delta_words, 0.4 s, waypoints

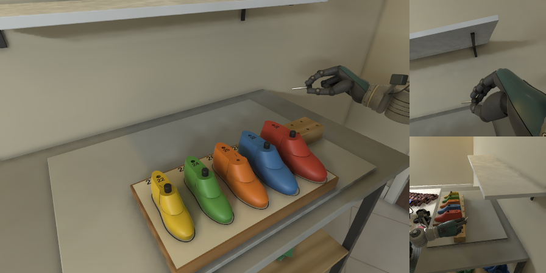R 297 264 668, -90 35 25, 1 -56 83, 6, tips 15 36 124, 24 56 126, 6 58 125, -10 42 56, -22 42 51. Base. Camera 1226, -1 54 84, 100 1 0

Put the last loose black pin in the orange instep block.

R left 107 up 65 near 15 tipnear 2 cw 2 tipright 9 close 6t501506498i499495498m500496498r500500500l500500500 B500500500
